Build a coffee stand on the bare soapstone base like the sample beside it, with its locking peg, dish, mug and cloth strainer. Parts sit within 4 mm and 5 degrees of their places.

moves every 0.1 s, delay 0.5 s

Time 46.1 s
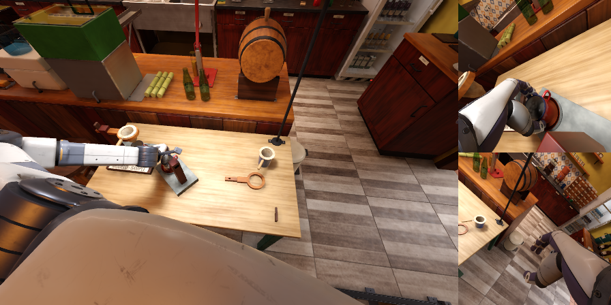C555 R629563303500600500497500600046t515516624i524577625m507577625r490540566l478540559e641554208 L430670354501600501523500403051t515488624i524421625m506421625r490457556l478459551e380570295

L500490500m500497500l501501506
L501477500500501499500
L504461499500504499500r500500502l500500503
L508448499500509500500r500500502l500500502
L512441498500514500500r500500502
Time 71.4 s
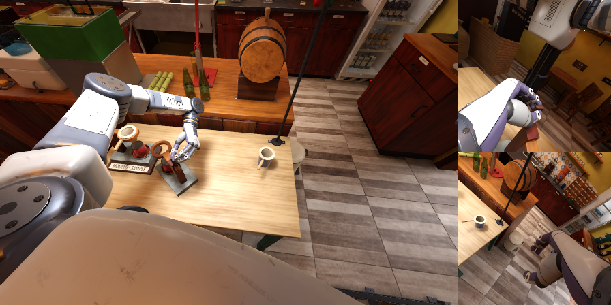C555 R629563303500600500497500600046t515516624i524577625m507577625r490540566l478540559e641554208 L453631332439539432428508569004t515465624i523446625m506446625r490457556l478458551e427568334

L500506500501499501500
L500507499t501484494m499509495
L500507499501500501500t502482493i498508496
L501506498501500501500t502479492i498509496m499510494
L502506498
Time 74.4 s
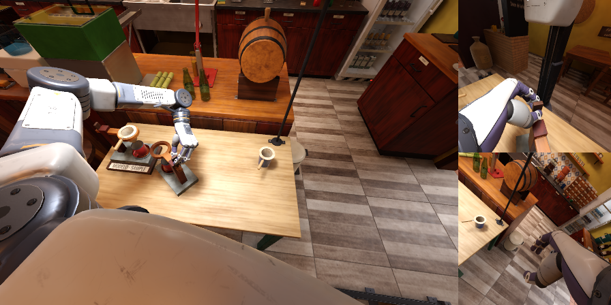C555 R629563303500600500497500600046t515516624i524577625m507577625r490540566l478540559e641554208 L454633331458573447426506567004t515465624i524446626m506446625r490457556l478458551e409560327

L497504501504497501500
L497505502
L497504502
hold
L500501500501500500500
hold
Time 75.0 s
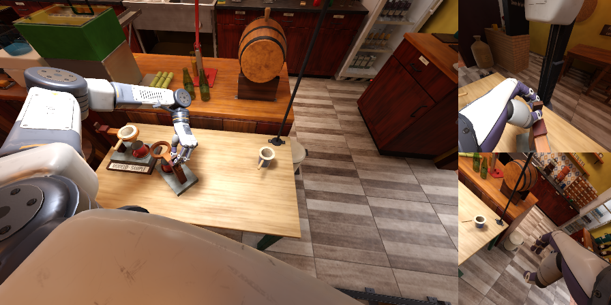C555 R629563303500600500497500600046t515516624i524577625m507577625r490540566l478540559e641554208 L453634331459575448424503565004t515465624i524446626m506446625r490457556l478458551e408560326

hold
hold
L499500501501499501500
hold
L500501501501500501500
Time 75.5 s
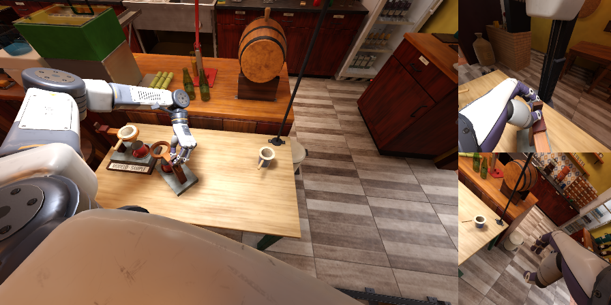C555 R629563303500600500497500600046t515516624i524577625m507577625r490540566l478540559e641554208 L453635332459575449424503565004t515465624i524446625m506446625r490457556l478458551e408560326

hold
L500502500
L500503500
L500505500
L500505500
L500506500
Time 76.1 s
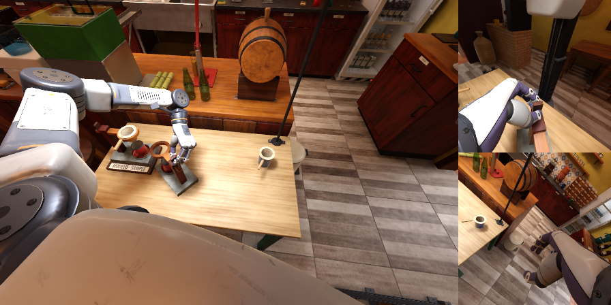C555 R629563303500600500497500600046t515516624i524577625m507577625r490540566l478540559e641554208 L453635332458576450424501565004t515465624i524446625m506446625r490457556l478458551e408560326

L500505499
L500503499
L500501500
hold
hold
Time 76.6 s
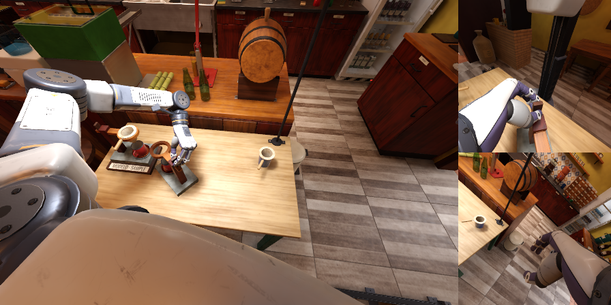C555 R629563303500600500497500600046t515516624i524577625m507577625r490540566l478540559e641554208 L453637332458576450424501565004t515465624i524446625m506446625r490457556l478458551e408561327

hold
L501500499
L503500498
L503500497
L503500496
L503500496
L503500497
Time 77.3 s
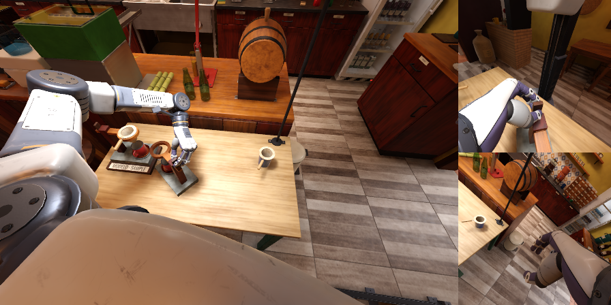C555 R629563303500600500497500600046t515516624i524577625m507577625r490540566l478540559e641554208 L453639332458576450424501565004t515465624i524446626m506446625r490457556l478458551e408561327

L502500498
hold
hold
Lt500489497i499505498m500504498
L500499501t500496499i500502499m500502499
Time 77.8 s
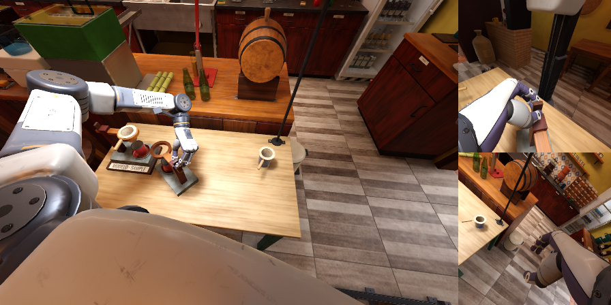C555 R629563303500600500497500600046t515516624i524577625m507577625r490540566l478540559e641554208 L454639330458576450424501565004t515465624i524446626m506446625r490457556l478458551e408561326

Lt500501500i500499500m500499500
L499500501t500503500i500497500m500497500
L498500502t500505500i500495500m500495500
Lt500509500i500488500m500488500r500502504l500502504
L498499502t500509500i500490500m500490500r500501504l500501503
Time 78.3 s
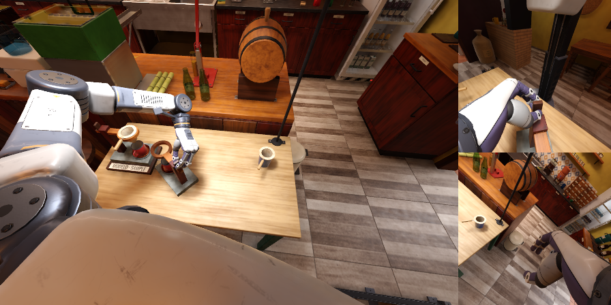C555 R629563303500600500497500600046t515516624i524577625m507577625r490540566l478540559e641554208 L454639330458576450424501565005t516466624i524446626m507446625r490457556l478458551e408561326

Lt500503500m500494500r500502507l501502506e501496501
L499499501t500499500l500500503
L500500501t500497500r500500504l500500503
Lr500500502l500500502
Li500501500r500500502
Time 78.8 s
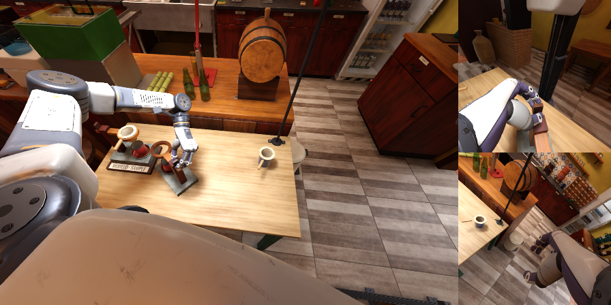C555 R629563303500600500497500600046t515516624i524577625m507577625r490540566l478540559e641554208 L453638331458576450424501565026t515476624i524434626m507434625r490459559l478460554e408561326

L500499500t499501500i500499500m500498500
L501493501r500500502l501500501
L505486504
L519483508503498498500t500501500
L536485511506497495500l500501501
L550495512509497493500
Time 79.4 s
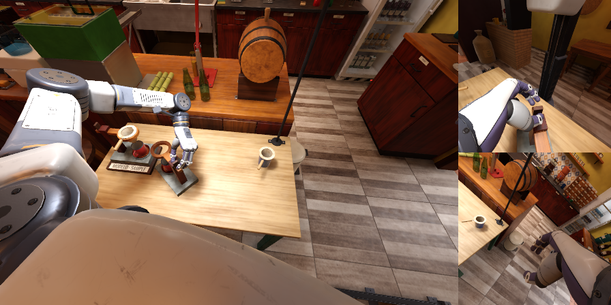C555 R629563303500600500497500600046t515516624i524577625m507577625r490540566l478540559e641554208 L453638331458576450424501565025t515473624i524433626m507433625r490459565l478460558e409560327

L557507512510497492500e525501513
L559515511511496492500
L558518510512496491500
L557521509512496491500
L557521510512496491500e529510509
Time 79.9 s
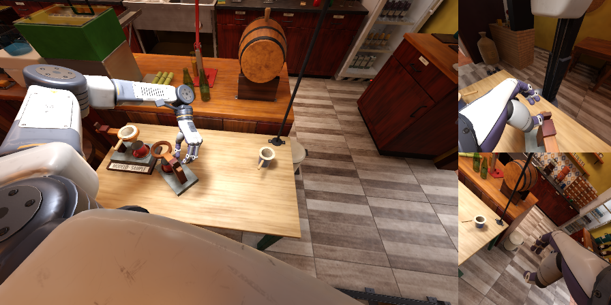C555 R629563303500600500497500600046t515516624i524577625m507577625r490540566l478540559e641554208 L464632335463580453422501563027t515474624i524432626m507432625r490459566l479461559e412559329

L557522510513496492500e530509508
L558522510513496492500e531512506
L558522509513496492500e534514505
L557522509513496492500e534513503
L553521509512496492500e535513502
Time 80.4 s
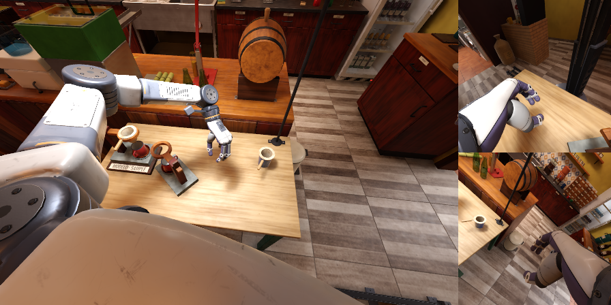C555 R629563303500600500497500600046t515516624i524577625m507577625r490540566l478540559e641554208 L499642342480594471418500557027t515474624i524432626m507432625r490459566l479461560e428564335

L547519508511496493500
L534514506509497495500
L522509503506498497500
L509504502
L502502501
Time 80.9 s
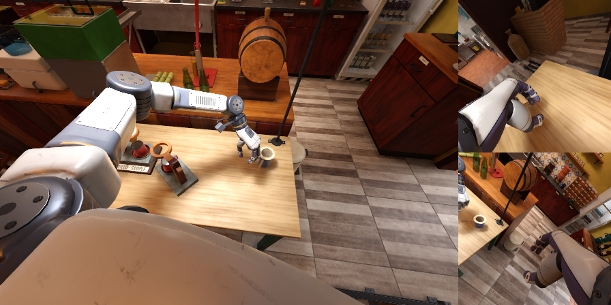C555 R629563303500600500497500600046t515516624i524577625m507577625r490540566l478540559e641554208 L526652346493599489414500552027t515474624i524432626m507432625r490459566l479461560e446570337

hold
hold
L500500500
hold
L500502500
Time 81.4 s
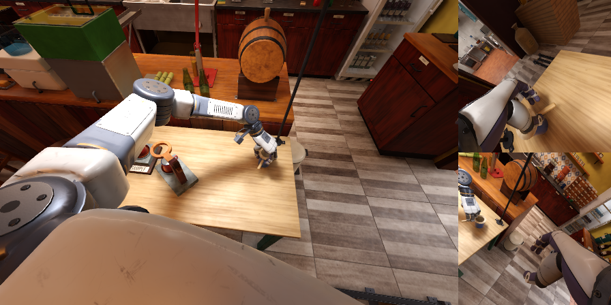C555 R629563303500600500497500600046t515516624i524577625m507577625r490540566l478540559e641554208 L540658349500600500413500548027t515474624i524432626m507432625r490459566l479461560e453573337

L500506500
L500512499500501500500
L500517499
L500517500
L500513500
L500508500
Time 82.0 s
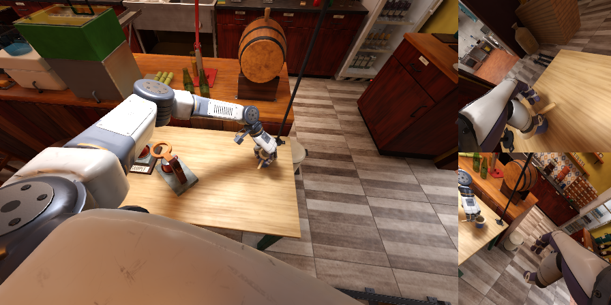C555 R629563303500600500497500600046t515516624i524577625m507577625r490540566l478540559e641554208 L540659349500600500413500548027t515474624i524432626m507432625r490459566l479461560e454574337

L500504500
hold
hold
hold
Lt500496500i500506500m500505500
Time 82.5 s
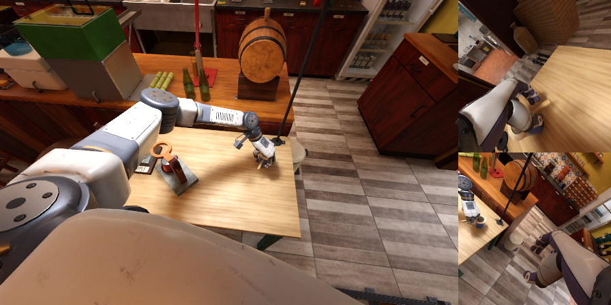C555 R629563303500600500497500600046t515516624i524577625m507577625r490540566l478540559e641554208 L540666349500600500413500549027t515474624i524432626m507432625r490459566l479461560e455579335

hold
Lt500496500i500506500m500505500
Lt500496500i499506500m500505500
Li500506500m500505500
Lt500497500i500506500m500505500
Lt500496500i500506500m500505500
Lt500498500i500507499m500505500
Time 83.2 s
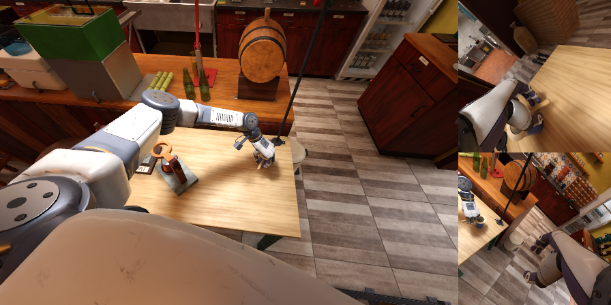C555 R629563303500600500497500600046t515516624i524577625m507577625r490540566l478540559e641554208 L540666349500600500413500549019t515471624i524438626m507436625r490459566l479461560e456579335

Lt500501500i499501499m500506500
Lt500494498i499504498m499502498r500500499
Lt502483495i498507498m499504497r500500497l500499498
Lt503475491i498510496m499507495l501500497
Lt503476491i497512495m499510495r500500497l501499497
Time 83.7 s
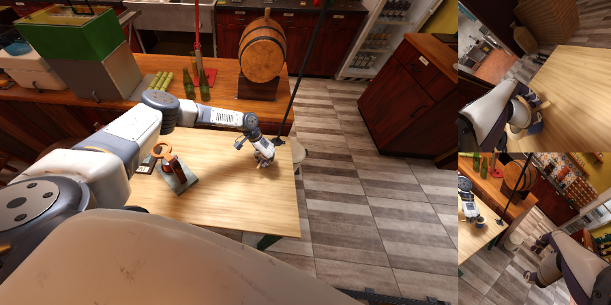C555 R629563303500600500497500600046t515516624i524577625m507577625r490540566l478540559e641554208 L540666349500600500413500549009t515468625i524445626m507443626r490459566l479461560e456579335

Li497513495m499511495r500500497l501499497
Lr500500497
Lr500500497l500500498
Lr500500497l500500498
L500496500
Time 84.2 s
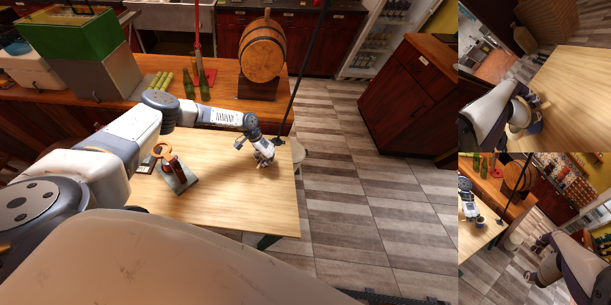C555 R629563303500600500497500600046t515516624i524577625m507577625r490540566l478540559e641554208 L540666349500600500413500549006t515466624i524445626m506444625r490459563l479461557e456579335

L500489500r500499497l500499498e497491503
L500476500e494482506
L500462500e489475507
L499449500i496513494r499499498l500499498e486467508
L498441500500499500500e484462507
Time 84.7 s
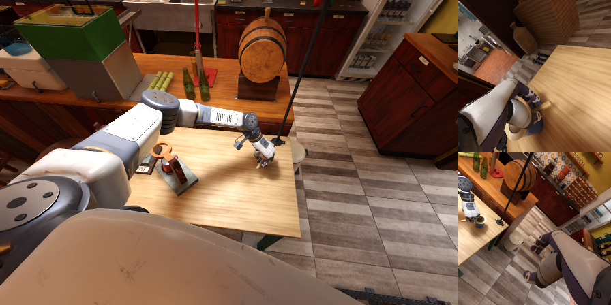C555 R629563303500600500497500600046t515516624i524577625m507577625r490540566l478540559e641554208 L540666349500600500413500549006t515467624i525446626m505444625r490459559l479460554e455579335

L493439501500494500500e478460505
L486440502499488500500e468458501
Re500502501 L476448504499480500500e461459497
L467461506499473500500e454460491
L461475507499468499500e455462487
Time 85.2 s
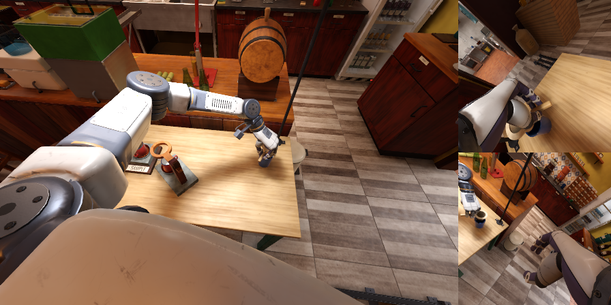C555 R629563303500600500497500600046t515516624i524577625m507577625r490540566l478540559e641554208 L540644349500600500413500549006t515467624i525446626m505444625r490458556l478458551e450564339

L459487507499466499500e458467484
L461495506499466500500e461481483
L461499506499466500500e460498482
L462500507499466499500e456514480
L461500508500465499500e459518479
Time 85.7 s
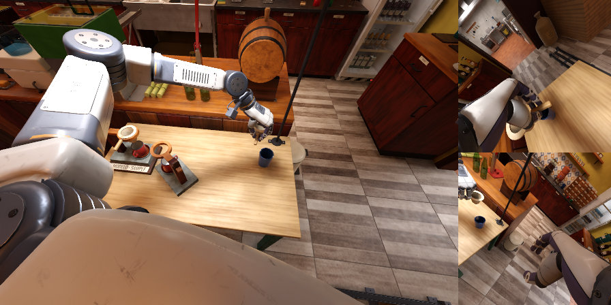C555 R629563303500600500497500600046t515516624i524577625m507577625r490540566l478540559e641555208 L526621351500600500401500511006t515467624i525446626m505444625r490458556l478458551e429543336

L460500508500465500500e467513480
L460500508500465500500
L461499508500466500500
L461500508500466500500
L461501508500466500500
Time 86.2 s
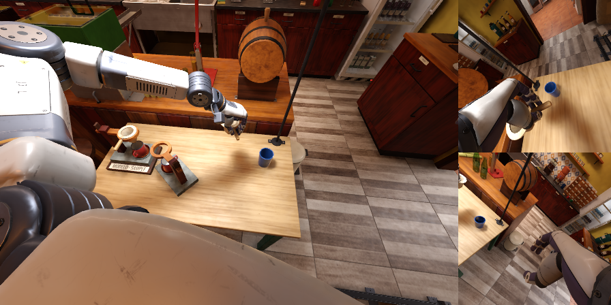C555 R629563303500600500497500600046t515516624i524577625m507577625r490540566l478540559e641555208 L505619355502600499413502451006t515467624i525446626m505444625r490458556l478458551e407543326

L461501507500466500500
L460501507500465500500
L461500507500466500500e492500492
L461500507500466500500e494499494
L461500507500466500500e497500496
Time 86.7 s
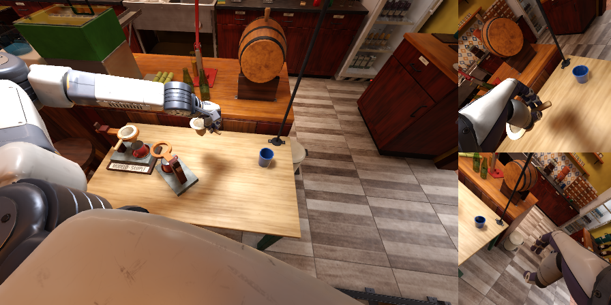C555 R629563303500600500497500600046t515516624i524577625m507577625r490540566l478540559e641555208 L482619359503600501464502407006t515467624i525446626m505444625r490458556l478458551e394548316

L461502507500466500500e499501498
L461502507500466500500
L462503507500467501500
L465504506500470501500
L474507505500476500500
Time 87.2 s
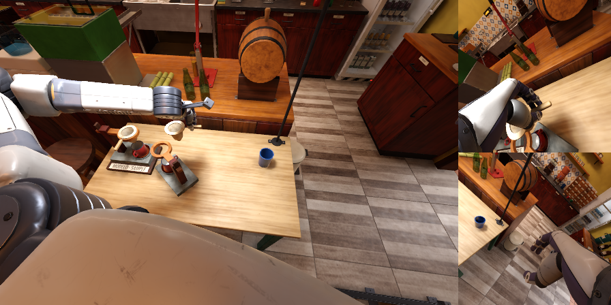C555 R629563303500600500497500600046t515516624i524577625m507577625r490540566l478540559e641555209 L463619363503600503520503402006t515467624i525446626m505444625r490458556l478458551e389549312

L484509503500485500500
L492508502499493501500
hold
hold
L500500499500500500500
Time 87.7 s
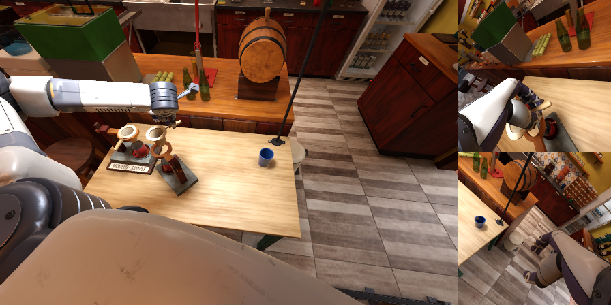C555 R629563303500600500497500600046t515516624i524577625m507577625r490540566l478540559e641555208 L443621366501600505571503429006t515467624i525446626m505444625r490458556l478458551e389550311

hold
L500504500
L501511500500499501500
L501520500
L501528500500499501500e509504510
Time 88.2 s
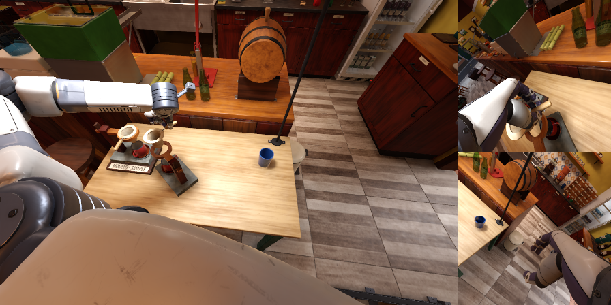C555 R629563303500600500497500600046t515516624i524577625m507577625r490540566l478540559e641555208 L442623367500600504573503432006t515467624i525446626m505444625r490458556l478458551e390551312

L500531500500499501500e510505510
L500528500e511506510
L500523499
L500517499
L500511500
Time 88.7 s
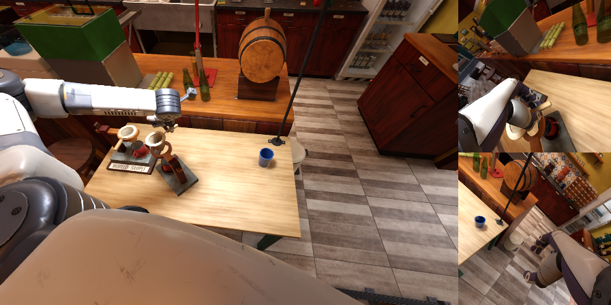C555 R629563303500600500497500600046t515516624i524577625m507577625r490540566l478540559e641555208 L442632366499600504574504433006t515467624i525446626m505444625r490458556l478458551e392552314

hold
hold
hold
Li496514494m500511494r500499500
hold
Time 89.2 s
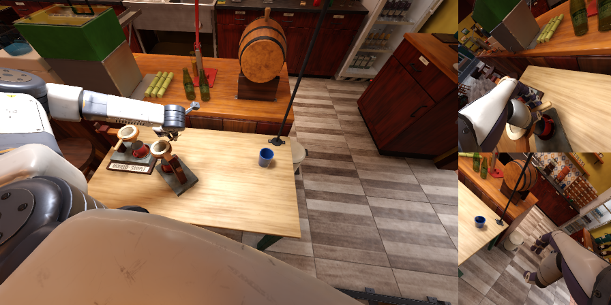C555 R629563303500600500497500600046t515516624i524577625m507577625r490540566l478540559e641555209 L442642366498600504574504433006t515467624i525446626m505444625r490458556l478458551e396555318

L500501500500500501500
L500502500
hold
hold
hold
Lt501488496i498507497m500505497
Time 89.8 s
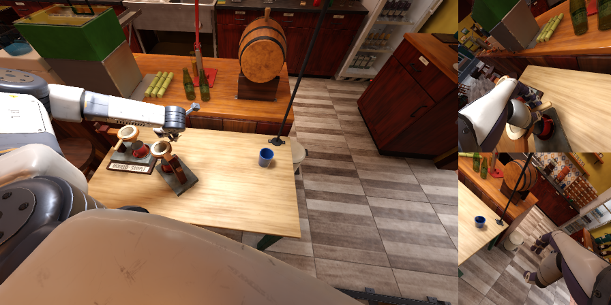C555 R629563303500600500497500600046t515516624i524577625m507577625r490540566l478540559e641555209 L442642366498600504574505433006t515467624i524446626m506444625r490457556l478458551e396555318

L500500500500501500500t501500500i500501500m500501500
Lt500502500i500498500m500498500
L500500500500500500500t500504500i500495500m500496500
Lt500509500i500485500m500488500r500501502l500501501
L500499500t500509500i499486500m500489500r500503503l501503503
L501494499t501503500i499491500r500502506l500501504
L501487499500501500500m500498500r500501504l500501503
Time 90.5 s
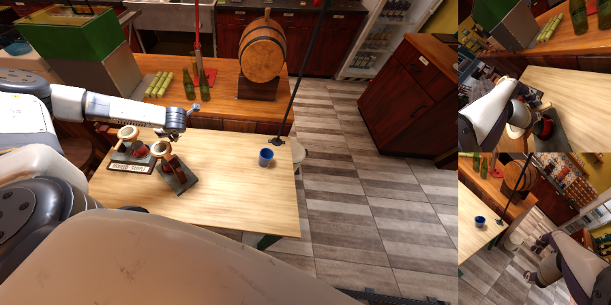C555 R629563303500600500497500600046t515516624i524577625m507577625r490540566l478540559e641555208 L442643366497600504574505433009t515468624i525446626m507444626r490457556l478458551e396555318

L502476497500508500500r500500503l501500506
L503469494499516500500r500500502
L503471491499523500500t500499500r500500502
L503476489499528500500i500501500r500500502
L504481489498531500500r500500502
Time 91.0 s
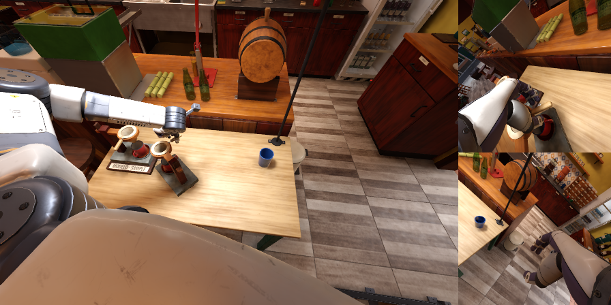C555 R629563303500600500497500600046t515516624i524577625m507577625r490540566l478540559e641555208 L442641366497600504574505433030t515477624i524431626m507432625r490460560l478460554e395554317

L504484490498532499500r500500502
L504487490498532500500r500500502
L504487490499532500500
L504488491499529500500
L503490492499525500500
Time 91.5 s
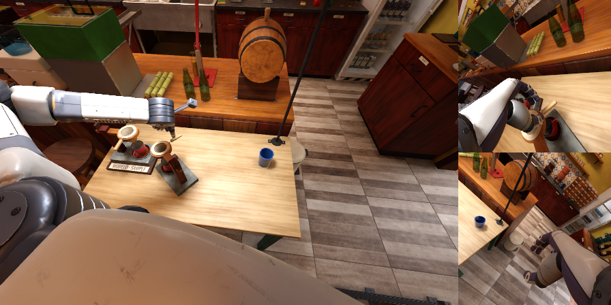C555 R629563303500600500497500600046t515516624i524577625m507577625r490540566l478540559e641555209 L444627362499600504544504410027t515474624i524432626m507432625r490460564l479461559e383552303

L502493495499518500500
L501495497500511500500
L501498499500505500500
hold
hold
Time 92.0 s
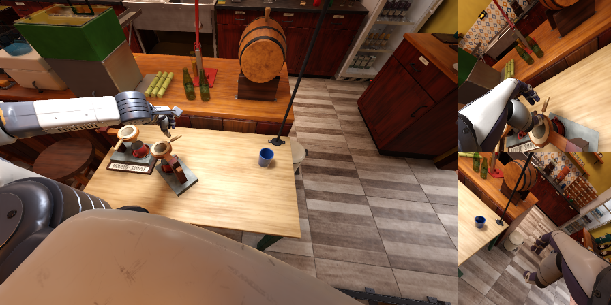C555 R629563303500600500497500600046t515516624i524577625m507577625r490540566l478540559e641555209 L447620357500600501486501401027t515474624i524432626m507432625r490460566l479460559e374553288

hold
hold
hold
L499501499
hold
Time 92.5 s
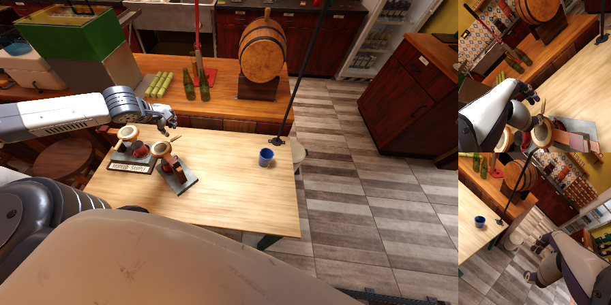C555 R629563303500600500497500600046t515516624i524577625m507577625r490540566l478540559e641555208 L447618356500600501476500403027t515474624i524432626m507432625r490460566l479460559e373553285

hold
hold
hold
hold
hold
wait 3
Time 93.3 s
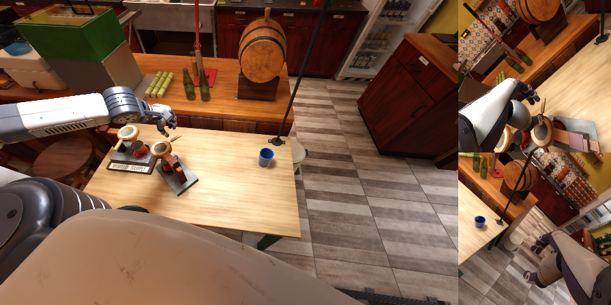C555 R629563303500600500497500600046t515516624i524577625m507577625r490540566l478540559e641555208 L447619355500600501476500403027t515474624i524432626m507432625r490460566l479460559e373553285

hold
hold
hold
hold
